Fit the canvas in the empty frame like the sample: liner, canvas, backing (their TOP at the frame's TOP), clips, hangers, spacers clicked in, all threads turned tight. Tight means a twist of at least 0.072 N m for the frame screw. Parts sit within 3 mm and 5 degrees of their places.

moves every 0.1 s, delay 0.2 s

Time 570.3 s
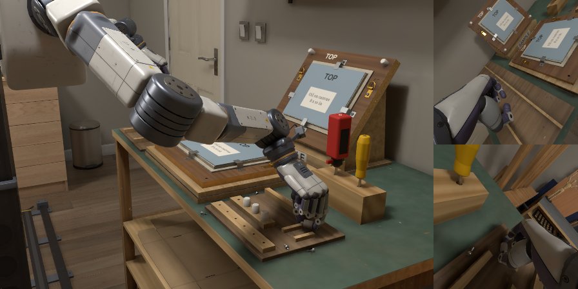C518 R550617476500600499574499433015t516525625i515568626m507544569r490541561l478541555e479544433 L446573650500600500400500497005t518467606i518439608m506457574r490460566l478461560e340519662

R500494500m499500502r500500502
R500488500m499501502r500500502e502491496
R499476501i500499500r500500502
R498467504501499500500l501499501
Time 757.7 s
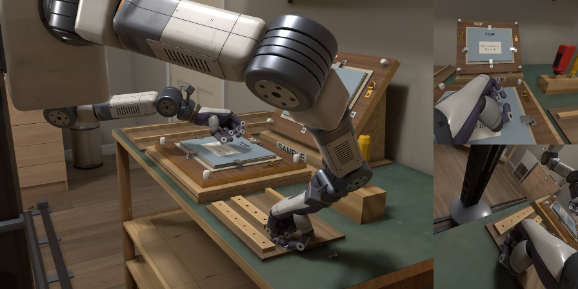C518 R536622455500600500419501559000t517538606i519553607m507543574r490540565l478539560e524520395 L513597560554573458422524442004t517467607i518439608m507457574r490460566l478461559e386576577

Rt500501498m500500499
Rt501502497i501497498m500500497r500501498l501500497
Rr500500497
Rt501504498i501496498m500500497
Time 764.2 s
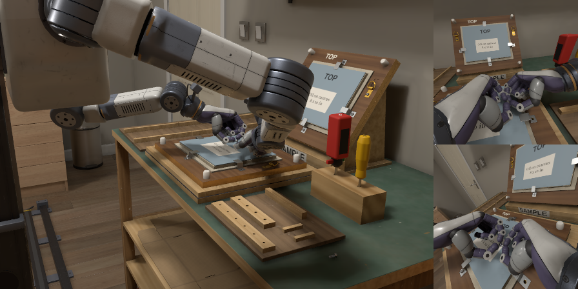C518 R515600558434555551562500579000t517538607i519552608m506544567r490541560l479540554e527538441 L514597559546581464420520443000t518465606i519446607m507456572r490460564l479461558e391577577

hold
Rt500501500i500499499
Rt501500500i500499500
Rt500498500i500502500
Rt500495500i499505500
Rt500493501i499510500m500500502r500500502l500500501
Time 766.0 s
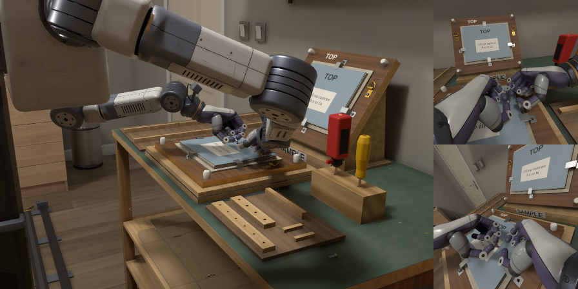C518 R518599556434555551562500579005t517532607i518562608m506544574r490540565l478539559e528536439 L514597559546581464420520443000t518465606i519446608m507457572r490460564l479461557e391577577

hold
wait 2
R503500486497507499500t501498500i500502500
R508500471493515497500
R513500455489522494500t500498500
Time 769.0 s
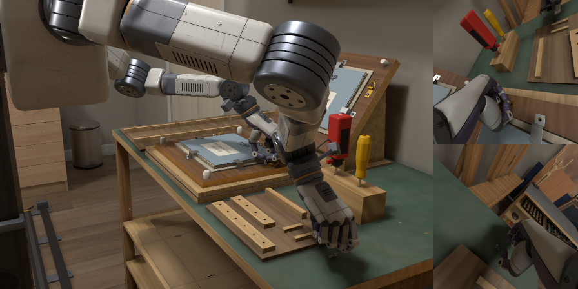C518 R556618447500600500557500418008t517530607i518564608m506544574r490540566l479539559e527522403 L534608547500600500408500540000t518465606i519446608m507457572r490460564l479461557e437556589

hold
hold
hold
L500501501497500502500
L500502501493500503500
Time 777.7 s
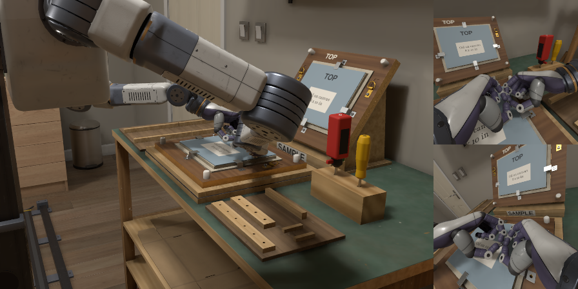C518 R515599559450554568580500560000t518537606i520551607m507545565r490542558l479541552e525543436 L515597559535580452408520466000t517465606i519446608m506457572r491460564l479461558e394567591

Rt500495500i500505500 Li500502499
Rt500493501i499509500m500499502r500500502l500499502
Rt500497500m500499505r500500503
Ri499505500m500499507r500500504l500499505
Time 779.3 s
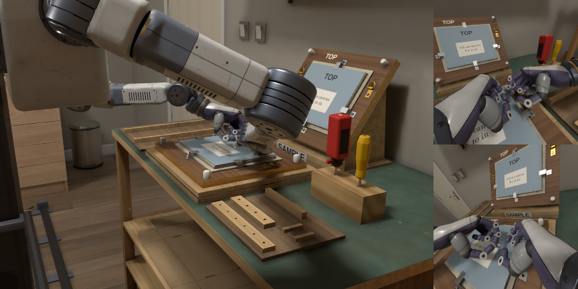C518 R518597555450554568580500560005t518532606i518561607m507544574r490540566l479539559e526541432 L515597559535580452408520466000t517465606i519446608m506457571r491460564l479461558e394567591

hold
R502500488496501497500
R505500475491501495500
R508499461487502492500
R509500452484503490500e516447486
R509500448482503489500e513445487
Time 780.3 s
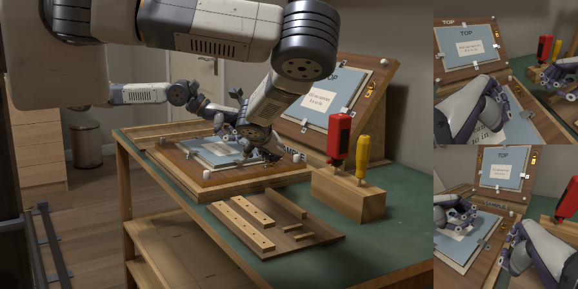C518 R524598526468582547584502554005t518532606i518562607m507544574r490540566l479539559e533516424 L515597559535580452408520466000t517465606i519446608m506457571r491460564l479461558e394567591

R509501448481503489500e493496468 L502502487511496509500
R508502449482503489500e491502468 L504503480518494515500
R508502450482503490500e490505472 L505505476523493519500
R508502455484502491500e490505476 L506505475524492520500
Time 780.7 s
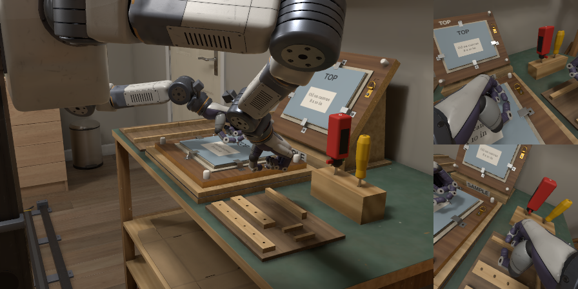C518 R529599503484596525587501549005t518532606i518562607m507544574r490540566l479539559e532510411 L515598556529588463408515464000t517465606i519446608m506457571r491460564l479461558e397570588

R507502463486502492500 L505507475522492519500
R505502473490502494500 L504510477516494514500
R503501482493501496500 L502514480509497509500
R501500491e497503496 L501514488504499504500
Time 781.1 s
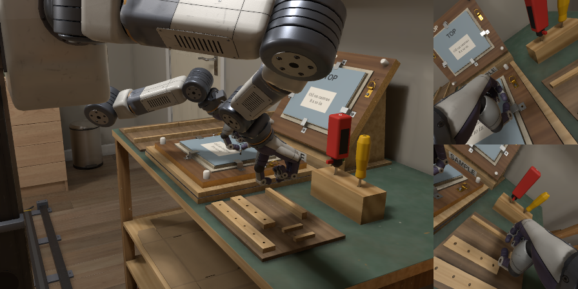C518 R532600485497600504589500546005t518532606i518562607m507544574r490540566l479539559e528511401 L516601547505600495410503457000t517465606i519446608m506457571r491460564l479461558e417575576

Re498503496 L500512495
L500510499
L500506500
L500503500
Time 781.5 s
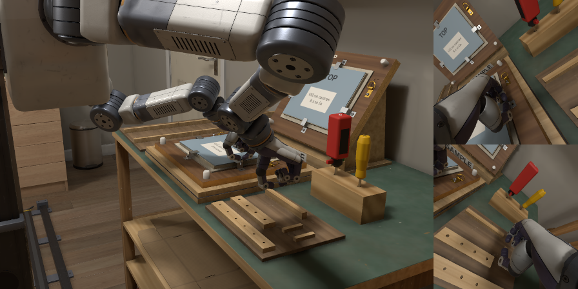C518 R533600481500600500589500545005t518532606i518562607m507544574r490540566l479539559e527512398 L517606543500600500411500455000t517465606i519446608m506457571r491460564l479461558e423577571

hold
hold
L500500501
hold
hold
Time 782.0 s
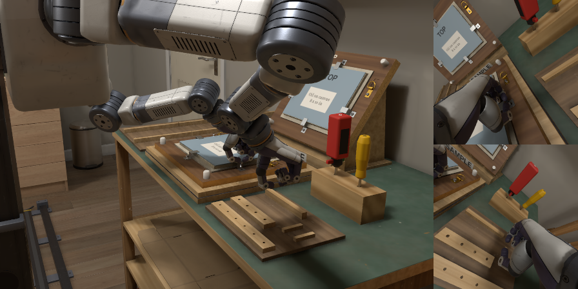C518 R533600481500600500589500545005t518532606i518562607m507544574r490540566l479539559e527512398 L517607543500600500410500455000t517465606i519446608m506457571r491460564l479461558e422577570

hold
L500501500497500498500
L500503501494500495500
L499503501493500495500
L499503500494500496500
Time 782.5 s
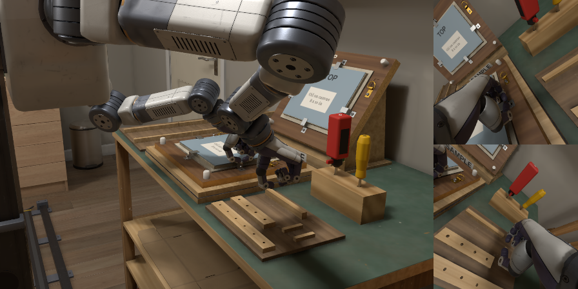C518 R533600481500600500589500545005t518532606i518562607m507544574r490540566l479539559e527512398 L517608543501600499411500455000t517465606i519446608m506457571r491460564l479461558e421577571

hold
L501502500
hold
L500502501
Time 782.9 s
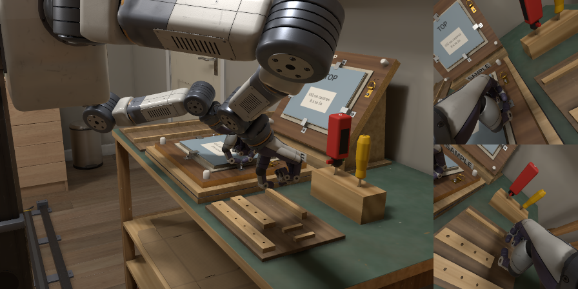C518 R533600481500600500589500545005t518532606i518562607m507544574r490540566l479539559e527512398 L517609543507599491411502455000t517465606i519446608m506457571r491460564l479461558e417578571

L500502501
L500502501
L500502500
L500502500
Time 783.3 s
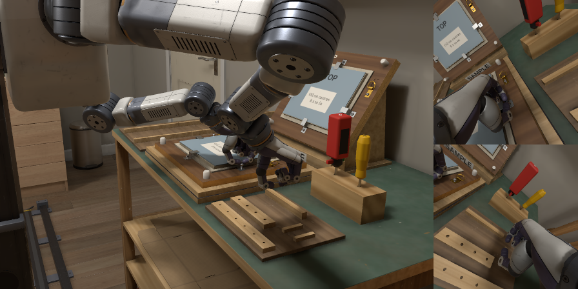C518 R533600481500600500589500545005t518532606i518562607m507544574r490540566l479539559e527512398 L517609543507599491411502455000t517465606i519446608m506457571r491460564l479461558e417578572

L500503500
hold
L500501500
hold
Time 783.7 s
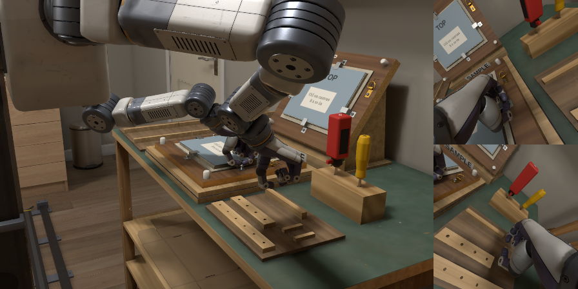C518 R533600481500600500589500545005t518532606i518562607m507544574r490540566l479539559e527512398 L517610543507599491411502455000t517465606i519446608m506457571r491460564l479461558e417578571

hold
hold
hold
R502488499 Lt500499500i500501500
R505475498 Lt500500499i500501500
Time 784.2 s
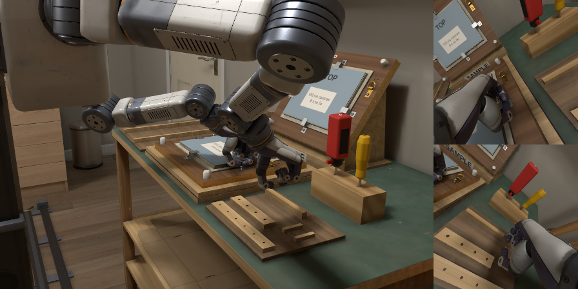C518 R533600481500600500589500545005t518532606i518562607m507544574r490540566l479539559e527512398 L517611543507599491411502455000t517465606i519446608m506457571r491460564l479461558e417578571

R516468493 Lt500502500i500498500
R526469487 Lt500505502i499495500
R535470483e487478477 L500495500t500504501i499493500e502497504
R539470482 L500489500t500500499i499494500m500500502r500500501l500500501
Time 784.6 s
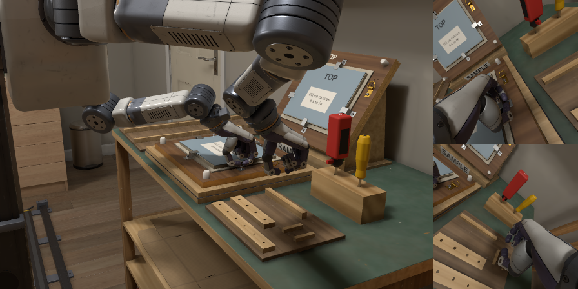C518 R537590479500600500589500545005t518532606i518562607m507544574r490540566l479539559e525507394 L517611543507599491411502455000t517466606i519446608m506457571r491460564l479461558e417578571

R540469481 L500483500t500498499r500500502
R540470481 L499478501m500500502l500500501
R540470481500501499500 L497468505500503499500l500500501
R539470481 L492462511500506498500
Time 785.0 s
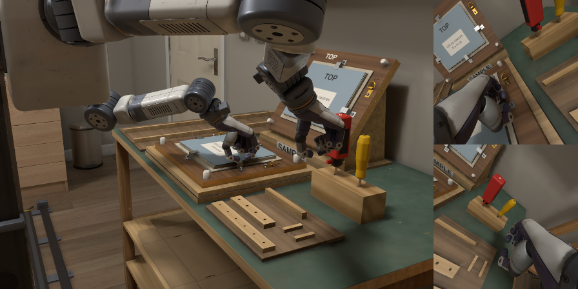C518 R553578472500600500589500545005t518532606i518562607m507544574r490540566l479539559e519499385 L517605543507599491411502455005t517468606i518439608m506457573r491460565l478461558e418577573

R534474484 L484470522500511497500
R530477487e496490497 L476481532501517496500
R521484491 L470489540501521495500e451470549
R514488494 L468491543500522494500
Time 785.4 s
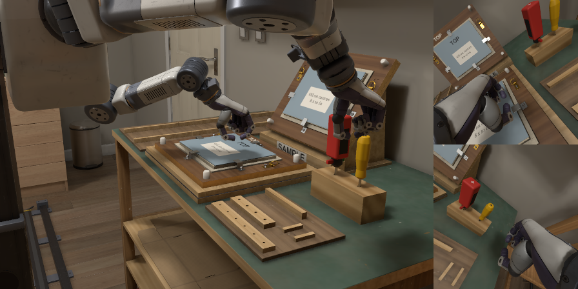C518 R569566464500600500589500545005t518532606i518562607m507544574r490540566l479539559e515496380 L512592549509599491406506466005t517467606i518439608m506457574r491460565l478461559e416573580

R507495497 L467491543500523494500
L468491542501523494500
L469491542501523494500
L469492541500522494500
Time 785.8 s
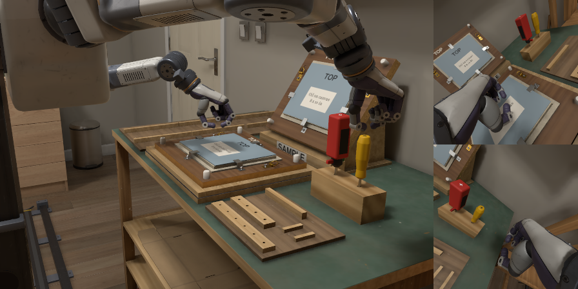C518 R574562462501600500589499545005t518532606i518562607m507544574r490540566l479539559e515493379 L499588567514598488401514498005t517467606i518439608m506457574r491460565l478461559e394558599

R500500500 L472492538500519495500
L477493533500516496500
L483495524500513497500
L489496516500509497500
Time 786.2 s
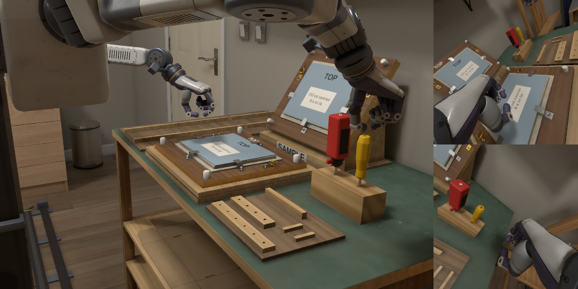C518 R574562462501600500589499545005t518532606i518562607m507544574r490540566l479539559e515493379 L487585583518597485406521527005t517467606i518439608m506457574r491460565l478461559e377535610

L494499507
L497500502500502500500
hold
hold
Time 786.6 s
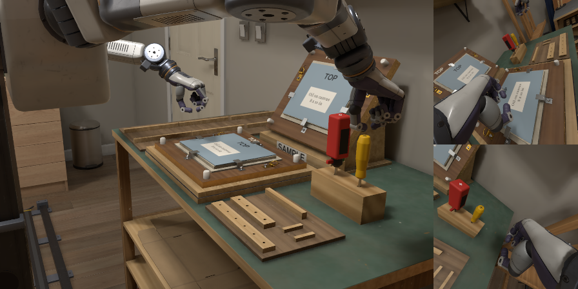C518 R574562462501600500589499545005t518532606i518562607m507544574r490540566l479539559e515493379 L483583589519597483410524537005t517467606i518439608m506457574r491460565l478461559e373528611

L501500500
B500507500
B500519500
B500534500
B500546500
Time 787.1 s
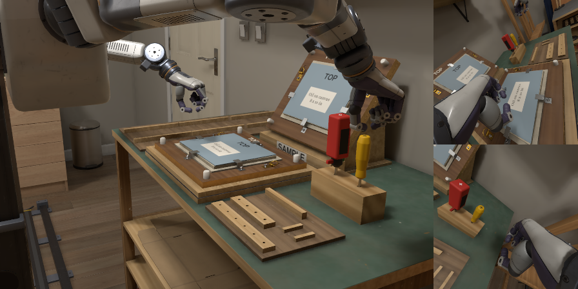C518 R574562462501600500589499545005t518532606i518562607m507544574r490540566l479539559e514493380 L483583589519597483410524537005t517467606i518439608m506457574r491460565l478461559e373528612

B500557499
B501562499
B501563499
B500558500
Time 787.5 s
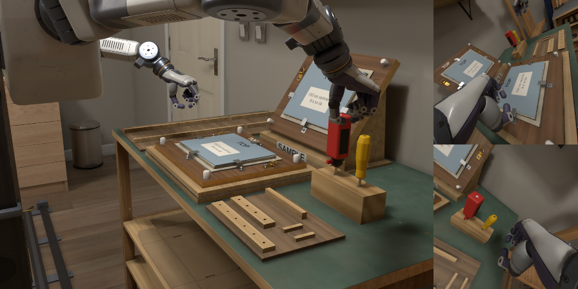C518 R566562478501600500589499545005t518532606i518562607m507544574r490540566l479539559e506493396 L475583605519597483410524537005t517467606i518439608m506457574r491460565l478461559e365528627

B500551500
B500541500
B500528499
B500513500
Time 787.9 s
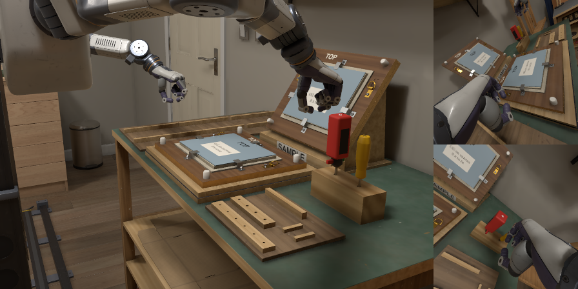C518 R555562501501600500590499545005t518532606i518562607m507544574r490540566l479539559e495493418 L464584628519597483410524537005t517467606i518439608m506457574r491460565l478461559e354528650

hold
hold
hold
hold
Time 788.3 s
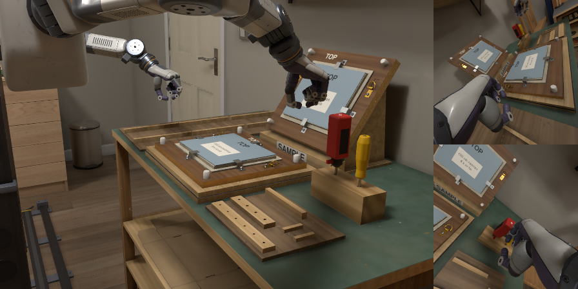C518 R551562508501600500590499545005t518532606i518562607m507544574r490540566l479539559e492493425 L460584635519597483410524537005t517467606i518439608m506457574r491460565l478461559e350528657

hold
hold
hold
hold
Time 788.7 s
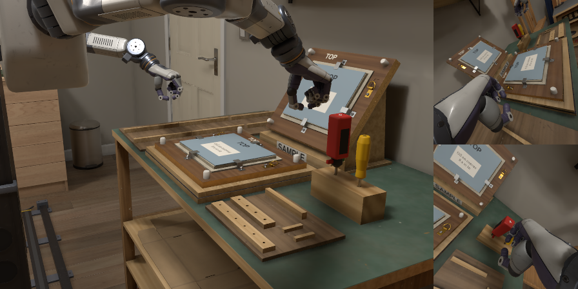C518 R552562507501600500590499545005t518532606i518562607m507544574r490540566l479539559e492493424 L460583634519597483410524537005t517467606i518439608m506457574r491460565l478461559e351528656

hold
hold
Rt500499501i499501502
Rt500495507i498508510m499500508r500499503
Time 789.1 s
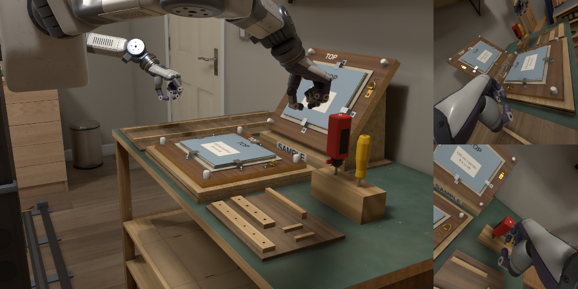C518 R552562507501600500590499545005t518532606i518562607m507544574r490540566l479539559e492493425 L460583634519597483410524537005t517467606i518439608m506457574r491460565l478461559e351528656

Rt500481516i499523517m498509529r500497518l501496509
Rt501465516i502536514m497537546r498517545l500505533
Rt500466509i503532505m497559539r496555552l495534547
Rt498476501i504519499m500545520r498560535l490565532
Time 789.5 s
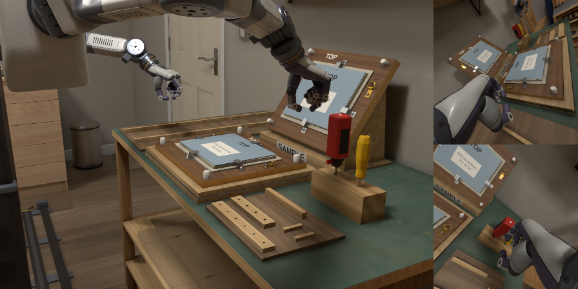C518 R552562507501600500590499545017t518526615i516572619m506544586r490538572l479538562e492493425 L460583634519597483410524537005t517467606i518439608m506457574r491460565l478461559e351528657

Rt497488498m501525502r500548509l495553511
Rm501511500r501521498l498529495
Rr500510498l500512494
Rm500504500
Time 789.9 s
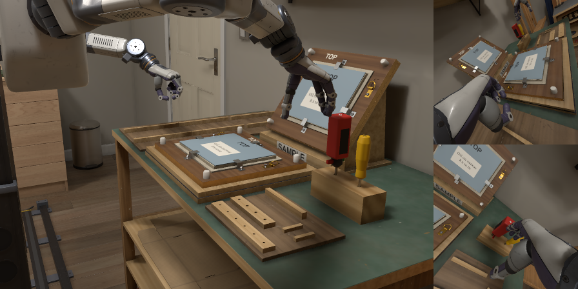C518 R552562507501600500590499545096t516490623i521605624m504599626r488597624l472593608e492493425 L460583634519597483410524537005t517467606i518439608m506457574r491460565l478461559e351528657

hold
hold
hold
Rl500501499
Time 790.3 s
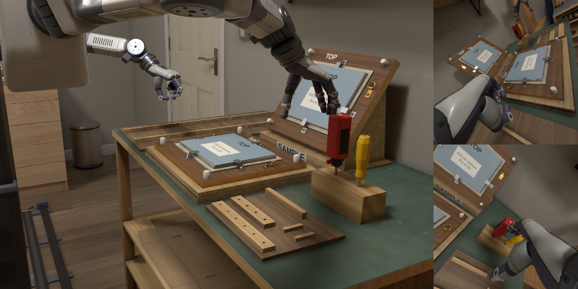C518 R552562507501600500590499545096t515488623i521605624m504606625r488607622l472603603e492493425 L460583634519597483410524537005t517467606i518439608m506457574r491460565l478461559e351528657

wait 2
R509497505500501500500t500513502i500491501m500493500r500493500l500494503
R520493511t500519502i500486501m500488500r500488500l500489505
R532492518500502500500i500487500m500488500r500489500l500489504
R538493522500502500500t500505500i500490500m500488500r500489500l500495502
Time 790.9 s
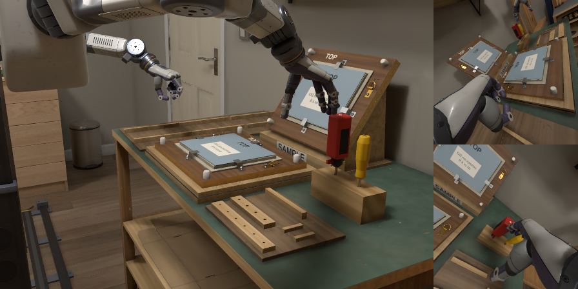C518 R553562508501600500590499544096t515491623i521603625m504604625r488605622l473599605e492493426 L460583634519597483410524537005t517467606i518439608m506457574r491460565l478461559e351528657

R537496521t500503500i500495500m500495500r500496500l500498501e520493534
R532499518i500497500m500495500r500496500
R523501512500501499500t500505500m500501500r500496500
R515501508t500508500i500497500m500499500
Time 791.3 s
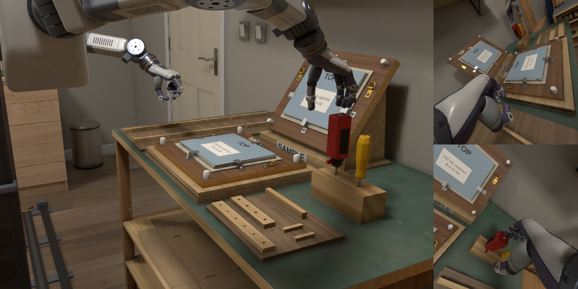C518 R567559516500600500591500542068t515505624i521587625m504589625r488591622l473590609e500490438 L460584634519597483410524537005t517467606i518439608m506457574r491460565l478461559e351528657

R508501503t500501500i500498500m500499500
R503500501t500497500i500501500m500497500
Ri500501500
Ri500501500
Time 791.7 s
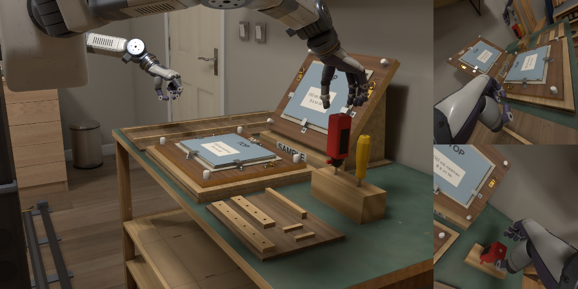C518 R574559520501600500591499542060t515512625i521585625m504589625r488587622l473589609e504490445 L460583634519597483410524537005t517467606i518439608m506457574r491460565l478461559e351528656

hold
hold
R499510500500499501500
R499521500
R499527500500499501500
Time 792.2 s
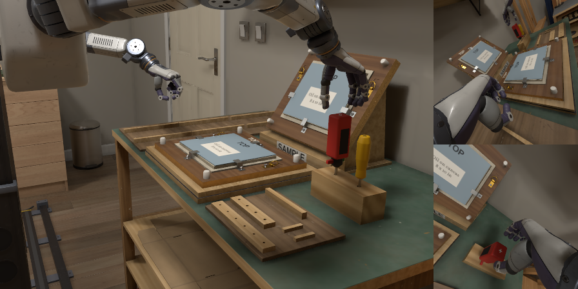C518 R574559520501600500591499541063t515507625i521586625m504586625r488587622l473589609e504490445 L460583634519597483410524537005t517467606i518439608m506457574r491460565l478461559e351528657

R500526501e503508505
R500526501e503506506
R500526500
R500523500
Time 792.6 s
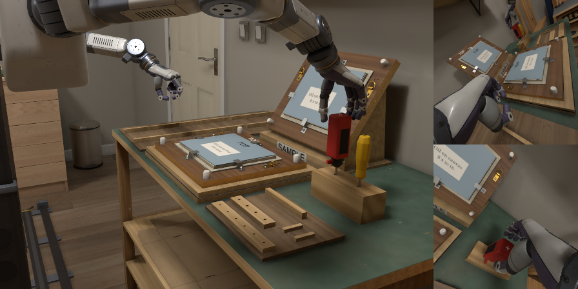C518 R574569520500600500590500543063t515507625i521586625m504586625r488587622l473589609e505494446 L460584634519597483410524537005t517467606i518439608m506457574r491460565l478461559e351528657

R499520500
R500514500
R500509500
R500504500
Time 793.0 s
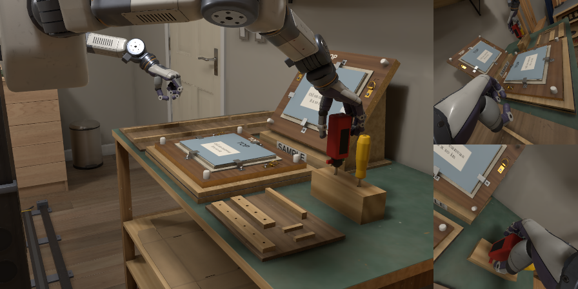C518 R574579520499600500590500543063t515507625i521586625m504586625r488587622l473589609e506498448 L460583634519597483410524537005t517467606i518439608m506457574r491460565l478461559e351528657

hold
hold
Rt500504500i500495500m500495500r500495500l500497500
hold
Rt500504500i500495500m500495500r500495500l500497500
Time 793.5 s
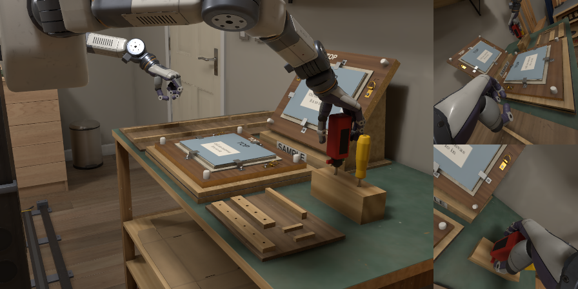C518 R574581520500600500590500543063t515507625i521586625m504586625r488587622l473589609e506499449 L460583634519597483410524537005t517467606i518439608m506457574r491460565l478461559e351528657

Rt500504500i500495500m500495500r500495500l500497500
Rt500504500i500495500m500495500r500495500l500496500
Rt500504500i500495500m500495500r500495500
Rt500504500i500495500m500495500r500495500l500497500
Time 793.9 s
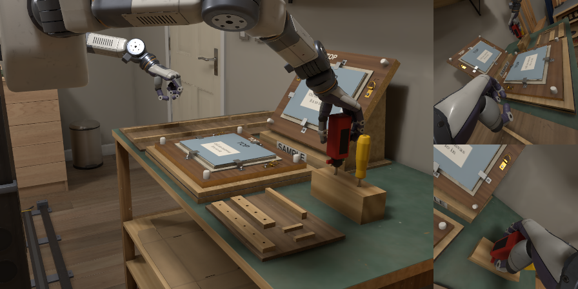C518 R574581520500600500590500543053t515512625i521580625m504580625r488581622l473584610e506499449 L460583634519597483410524537005t517467606i518439608m506457574r491460565l478461559e351528657

Rt500504500i500495500m500495500r500495500l500497500
Rt500504500i501500500m499500500r500495500l500497500
Rt500504500i500502500m500501500r500494500l500497500
Rt499505500r500499500l500497500
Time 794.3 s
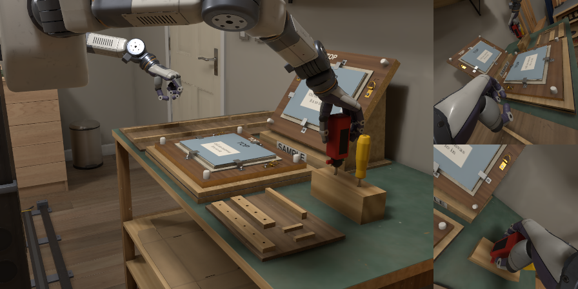C518 R574581520500600500590500543042t515517625i521574625m504574625r488574622l473580610e506499449 L460583634519597483410524537005t517467606i518439608m506457574r491460565l478461559e351528657

Rt500509498i500494499m500497499r500498499l500493500
Rt502527493i500484497m500491498r500495498
Rt504542482i499475493m500486496r500493498
Rt505546479i499474492m500486496r501493498
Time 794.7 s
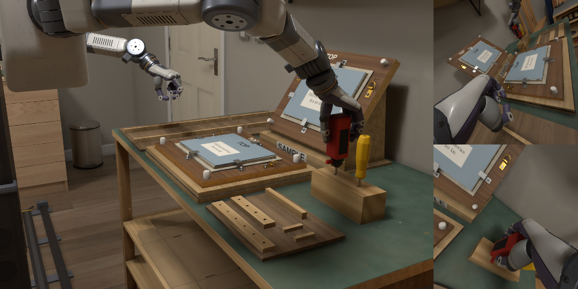C518 R574581520500600500590500543039t515520625i521575625m504575625r487573622l473575610e506499449 L460583634519597483410524537005t517467606i518439608m506457574r491460565l478461559e351528657

Rt504546478i499472491m501485495l500497500
hold
Rt503545479
Ri500471491
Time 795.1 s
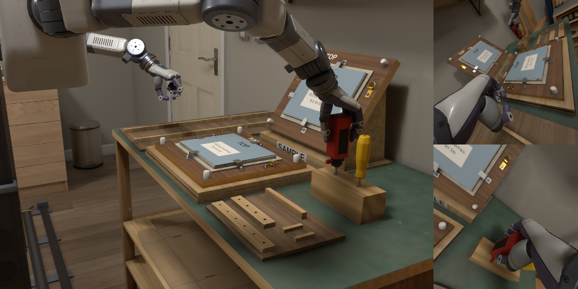C518 R574581520500600500590500543035t517523624i520574625m504573625r488572621l473570610e506499449 L460583634519597483410524537005t517467606i518439608m506457574r491460565l478461559e351528657

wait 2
R500492500
R500483500
R501471501
R500465501
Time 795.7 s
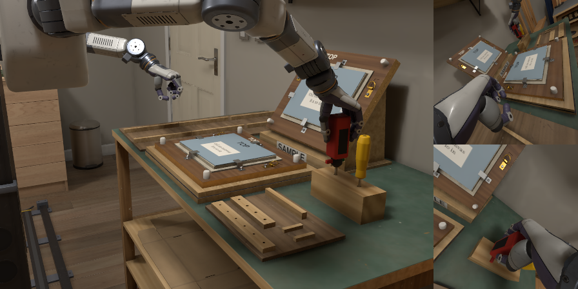C518 R574581520499600500590501543035t517523624i520574625m504573625r488572621l473568610e506499449 L460584634519597483410524537005t517467606i518439608m506457574r491460565l478461559e351528657

R498461501e496482495
R493463503t501545478
R477473511500497500500
R459485520500494500500
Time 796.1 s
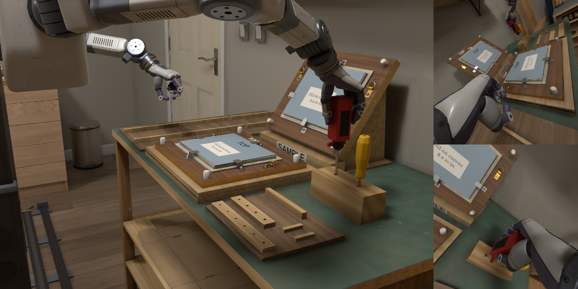C518 R574568520499600500590500543035t517523624i520574625m504573625r488572621l473568610e505493446 L460583634519597483410524537005t517467606i518439608m506457574r491460565l478461559e351528657

R446493526499493500500
R441496529500492500500e498493499
R440498530500491500500e500493503
R441500529500491501500e502495506
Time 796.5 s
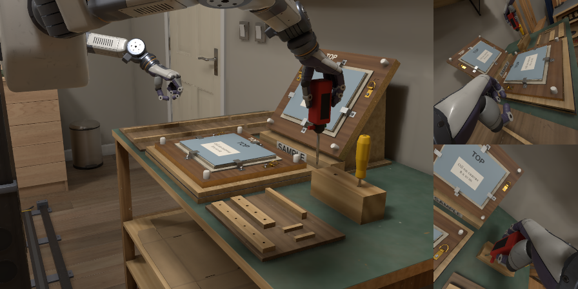C518 R559560527500600500588500548035t516523624i520574625m504573625r488572621l473568610e503490443 L461583634519597483410524537005t517467606i518439608m506457574r491460565l478461559e351528657

R441500529500491501500e504496511
R441500528500491501500e506496518
R440499529500491500500e508496522
R441499529500492500500e509495528
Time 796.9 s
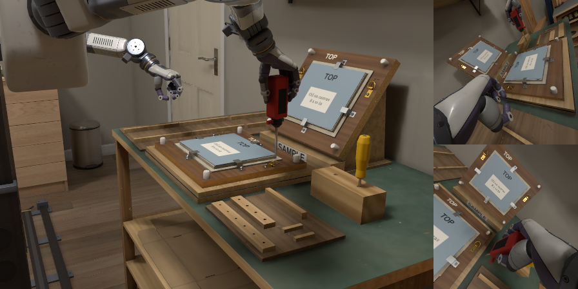C518 R534560539500600500581500559035t516523624i520574625m504573625r488572621l473568610e503487445 L460584634519597483410524537005t517467606i518439608m506457574r491460565l478461559e351528657

R440499529499492501500e509495535
R441499529499492501500e509496539
R440499529500492501500e508496544
R442500528500492500500e507497548
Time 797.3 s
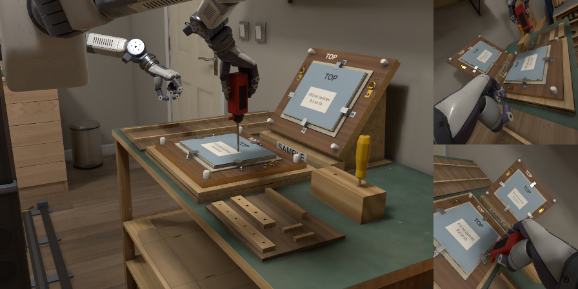C518 R509560551500600499573501568035t516523624i520574625m504573625r488572621l473568610e507485456 L460584634519597483410524537005t517467606i518439608m506457574r491460565l478461559e351528656

R447504526500493500500e505500549
R455507522500494501500e502504545
R468511515500496501500e501507534
R483512508500498500500e501509521
